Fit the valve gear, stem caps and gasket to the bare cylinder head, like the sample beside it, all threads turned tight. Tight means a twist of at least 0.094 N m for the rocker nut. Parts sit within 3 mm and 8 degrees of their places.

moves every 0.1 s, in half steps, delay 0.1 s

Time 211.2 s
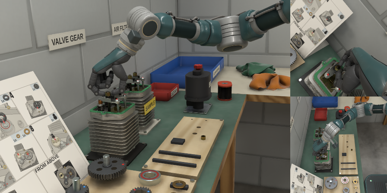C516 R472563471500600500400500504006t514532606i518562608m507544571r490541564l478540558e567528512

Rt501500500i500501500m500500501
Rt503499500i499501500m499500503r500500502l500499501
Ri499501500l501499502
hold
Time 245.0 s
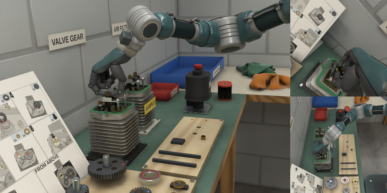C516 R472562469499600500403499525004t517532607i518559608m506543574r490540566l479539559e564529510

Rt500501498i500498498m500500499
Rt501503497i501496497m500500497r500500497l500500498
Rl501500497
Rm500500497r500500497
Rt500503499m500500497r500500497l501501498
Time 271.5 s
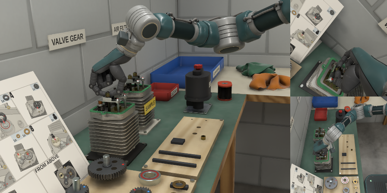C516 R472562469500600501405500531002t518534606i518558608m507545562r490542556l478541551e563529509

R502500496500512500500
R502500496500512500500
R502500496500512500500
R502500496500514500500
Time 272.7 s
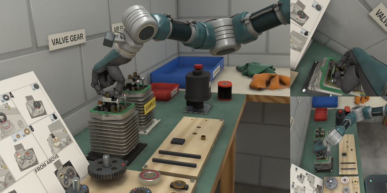C516 R472562469500600500417500555002t517534606i519558608m507545562r490542556l478541551e559529505

R502500496502514499500
R502500496502514499500
R502500496500512500500
R502500496500512500500
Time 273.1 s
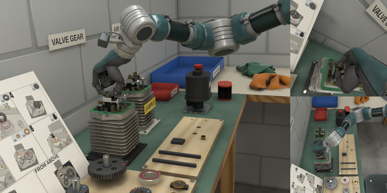C516 R473562469500600501422500562002t517534606i519558608m507545562r490542556l478541551e557530503

R502500496500512500500
R502500496500512500500
R502500496500512500500
R502500496500512500500
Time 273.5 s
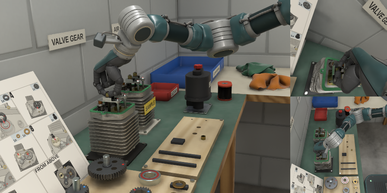C516 R473562469500600500428499569002t517534606i519558608m507545562r490542556l478541551e556530501

R502500496499512498500
R502500496499512498500
R502500496502510499500
hold
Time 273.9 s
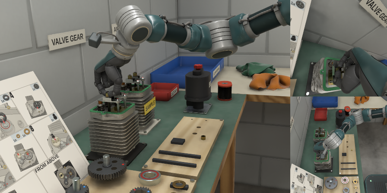C516 R473562469500600500434500575002t517534606i519558608m507545562r490542556l478541551e555531499

R502500496500500500500
hold
hold
Rt501509495i502490494
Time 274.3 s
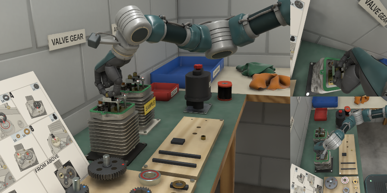C516 R473562469500600501435499576002t517534606i519558608m507545562r490542556l478541551e555531499

Rt499500500i500499500
Rt500499500i500501500
Rt500498500i500502500
Rt500497500i500502500
Rt500497500i499502500
Rt500497500i499506499m500499504r500500503l500500502
Ri499506499m500498507r500499504l500499503
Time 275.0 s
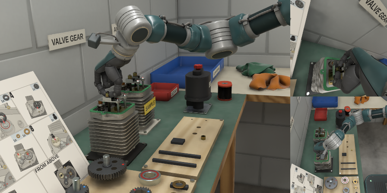C516 R473562469500600500435500576006t517531606i519560609m507545562r490542556l478541551e555531499

Rm500499508r500497504l501498506
Rt501500500i500501500m500499507r500499505
Ri500499500m500500505l500500503
Rr500500504l500500502
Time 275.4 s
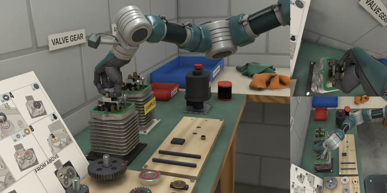C516 R473562469500600500435500576011t517529606i517566608m507544570r490540560l479540555e555531499

Rr500500502l500500502
Rr500500502
R500498497500492500500
R500498497500476500500r500500501
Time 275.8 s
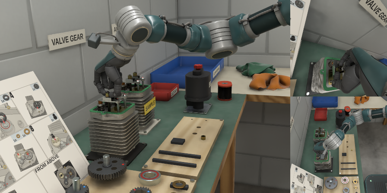C516 R473562469500600500435500576010t518529606i517565608m507543574r490540565l478539559e555531499

R500498497500462500500
R502498499500452500500e527490535
R500498497500446500500
R500498497500444500500
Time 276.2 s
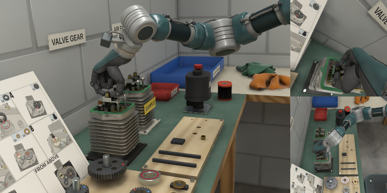C516 R473562469500600500419500558010t518529606i517565608m507543574r490540566l478539559e558530503

R500500497500444500500
R500500497498446501500
R499500498498446501500
R499500498498446501500
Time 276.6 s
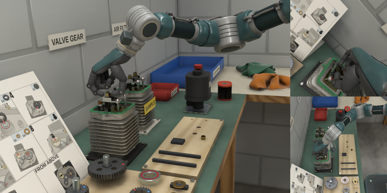C516 R472562469500600500401500517010t518529606i518565608m507543574r490540566l478539559e564528510

R499498498501448502500e513484518
R500498497501456502500
R500498497500468500500
hold
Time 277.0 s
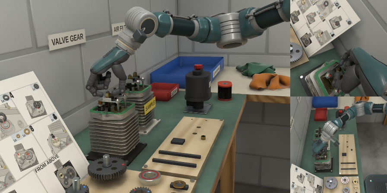C516 R472562469500600501402500483010t518529606i517565608m507543574r490540566l478539559e567526513

hold
hold
Rt500505500i501495500
hold
Ri501495500
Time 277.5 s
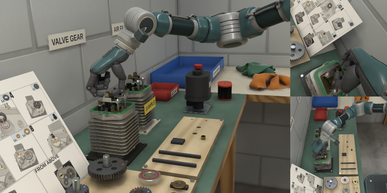C516 R472562469500600501402500479007t518532606i518563608m507543574r490540566l478539559e567526513

Rt500498500i500495500
Rt500497500i500495500
Ri499500500
Rt500506497i501495496m500500499r500500499
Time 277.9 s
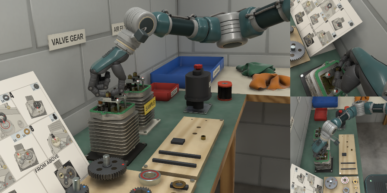C516 R472562469500600501402500479005t518531607i518558608m507543574r490540566l478539559e567526513

R503498498t501514494i502489493m500500497r500500497l500500497
Rt502518491i504485490l501500497
Rm500500497r500500497
Rt502517490i504483489m500500497r500500497l501501498
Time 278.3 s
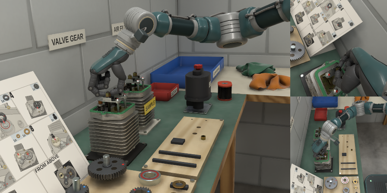C516 R472562469500600501402500479002t518534606i518558607m507544571r490540563l478539557e567526513

Rm500500497l501501498
Ri504482489m500500497r500500497l500500498
Rm500500497l500500498
Rm500500497r500501497l500500498
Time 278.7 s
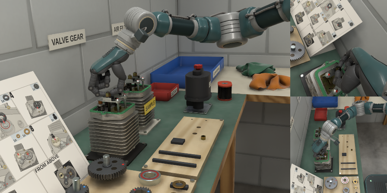C516 R472562469500600501402500479002t518534606i518558608m507544567r490540560l479540554e567526513

R502500496500506500500
R503500498500516500500m500501497r500501498l500501498
R503500498500526500500
R503500498500530500500
